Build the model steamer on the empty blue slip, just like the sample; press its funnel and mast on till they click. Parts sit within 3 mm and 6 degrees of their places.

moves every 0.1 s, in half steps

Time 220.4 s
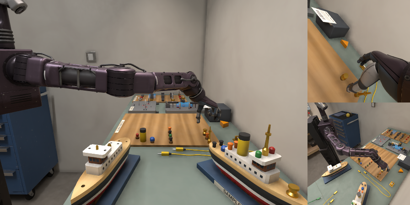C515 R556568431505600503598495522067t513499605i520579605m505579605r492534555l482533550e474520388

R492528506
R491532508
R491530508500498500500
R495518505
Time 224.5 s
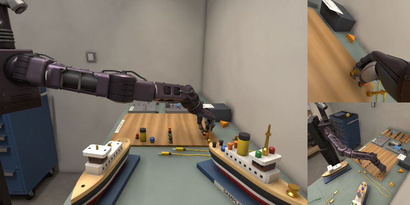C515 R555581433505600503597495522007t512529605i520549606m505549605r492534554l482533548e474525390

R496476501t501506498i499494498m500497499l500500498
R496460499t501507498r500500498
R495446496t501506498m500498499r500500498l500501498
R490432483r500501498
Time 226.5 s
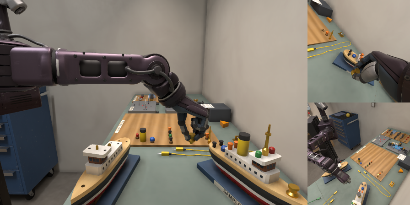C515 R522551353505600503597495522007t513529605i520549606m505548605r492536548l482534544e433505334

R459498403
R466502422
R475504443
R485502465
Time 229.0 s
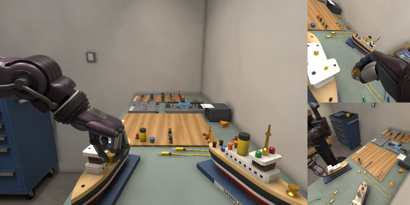C515 R473551334505600503597495523007t513529605i520549606m505548605r492536548l482534544e383508326

B469533501
B477525500
B486516500
B495506500
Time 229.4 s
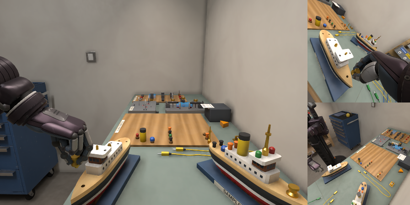C515 R458551332505600503597495523007t513529605i520549606m505548605r492536548l482534544e368508325

hold
hold
hold
hold
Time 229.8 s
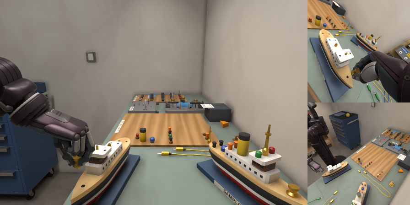C515 R459552333504600503597495523007t513529605i520549606m505548605r492536548l482534544e368508325

hold
hold
hold
R501516502
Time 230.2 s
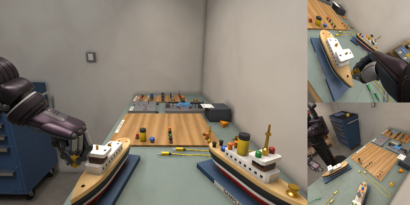C515 R458551333505600503597495523007t513529605i520549606m505548605r492536548l482534544e367508325

R503530503
R505538504500502500500
R505534504
R501520502
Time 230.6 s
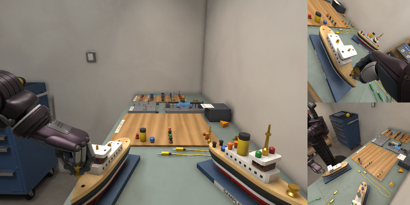C515 R459558333504600503597495522007t513529605i520549606m505548605r492536548l482534544e368510325

hold
R499500504
hold
hold
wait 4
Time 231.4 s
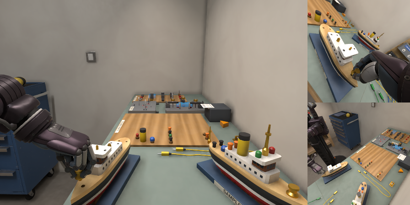C515 R459559333505600503597495522007t513529605i520549606m505548605r492536548l482534544e369511325

Rt502509497i498492497m500499500
hold
hold
R501506502496500499500
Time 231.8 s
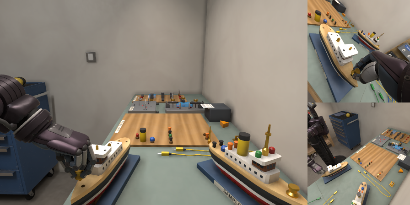C515 R459559333505600503597495522007t512529605i520549606m505548605r492536548l482534544e369511325

R504512501494500498500
R504512501494500498500
R503508503
R501506502
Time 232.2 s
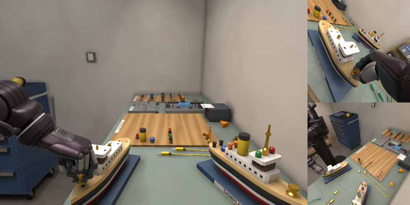C515 R460562332505600500597495522007t512529605i520549606m505548605r492536548l482534544e369511325

R501504502
R501504502
R501504502
hold
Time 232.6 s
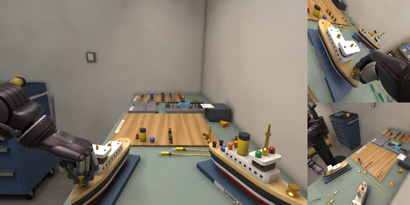C515 R461563332506600500597495522006t512529604i520549606m505548605r492536548l482534544e370511326

R499504502
hold
hold
hold
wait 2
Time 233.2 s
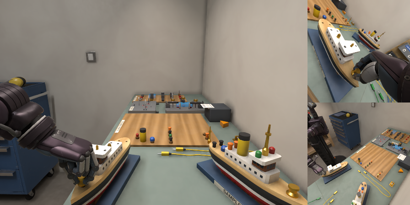C515 R461563332506600500597494522006t512530604i520548606m505549606r492536548l482534544e370512326

R497496503
R496490505
R494486505
R494484507
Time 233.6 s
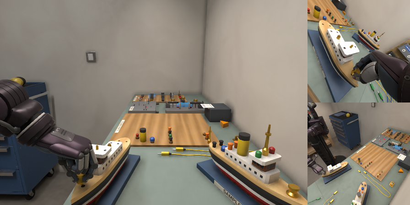C515 R460561332505600500597495522006t512529604i520549606m505549606r492536548l482534544e369511325

R494488505
hold
hold
hold
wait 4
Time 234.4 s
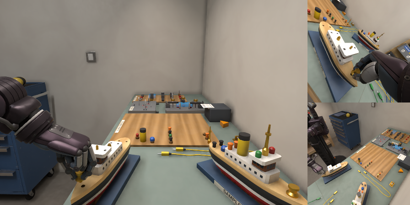C515 R460560332505600500597495522006t512529604i520549606m505549606r492536548l482534544e369510325

R501500504497500497500
R501504504495500494500
R498506506494500492500
R498506506494500492500
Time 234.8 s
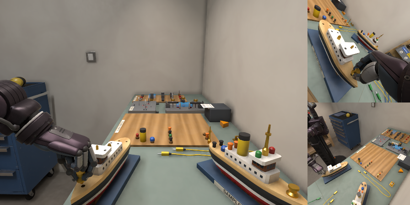C515 R460561333509600497597491522006t512529604i520549606m505549606r492536548l482534544e368510325

R499506504
R501506502499500498500
R504504501
R503504503
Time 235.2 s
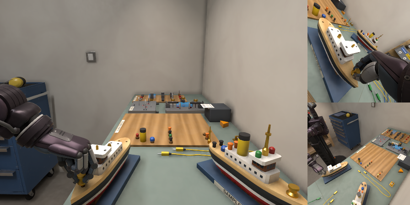C515 R460562332511599496597490522006t512529604i520549606m505549606r492536548l482534544e367510325

R503504503
hold
R499502504
R499504504
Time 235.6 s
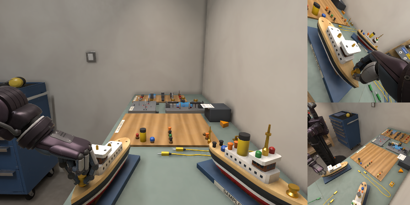C515 R461563332511599496597490522007t512529604i520548606m505549606r492536548l482534544e368511325

hold
Rt504509498m500498499
hold
hold
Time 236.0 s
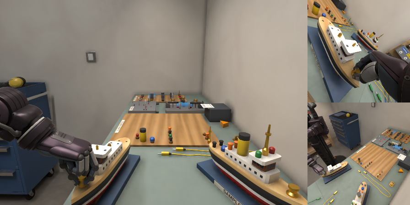C515 R461563332511599496597490522007t513529605i520548606m505548605r492536548l482534544e368511325

hold
hold
hold
R499504504
R499508504
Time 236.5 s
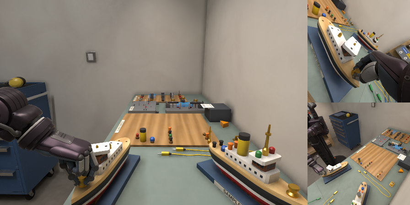C515 R461564332511599496597490522007t513529605i520549606m505548605r492536548l482534544e368511325

hold
hold
hold
Rt501505499i499496499m500499500
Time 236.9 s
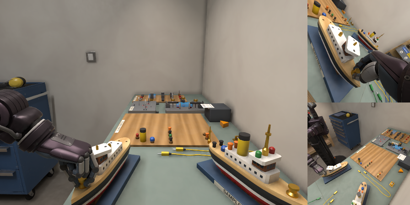C515 R461564332511599496597490522007t513529605i520549606m505548605r492536548l482534544e368511325

Rt500499500i500499500m500499500
Rt500498500i500502500m500502500
Rt500496500i500504500m500505500
Rt500490500i500511499m500511500r500500502l500500501
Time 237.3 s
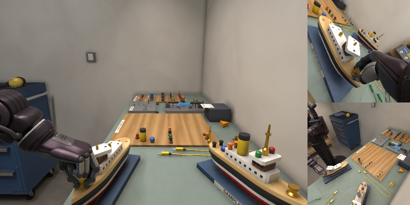C515 R461565332511599496597490522013t512526605i520552606m505551605r492536548l482534544e368511325

R499500502t500490499i499511499r500500503l500500502
Rt500494499i500507499l500500503
Rt500499500i500501500r499500503l501499504
Ri500499500l501498503
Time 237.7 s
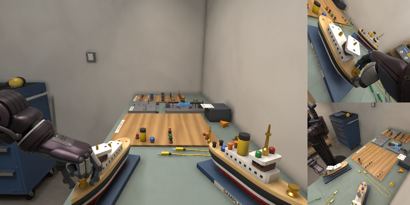C515 R461565332511599496597490522029t512519605i520560605m505559606r492535552l482534548e368511325

Rt500501500l500499502
R499490504r500500501l500500501
R499474504r500500501l500500501
R499462504
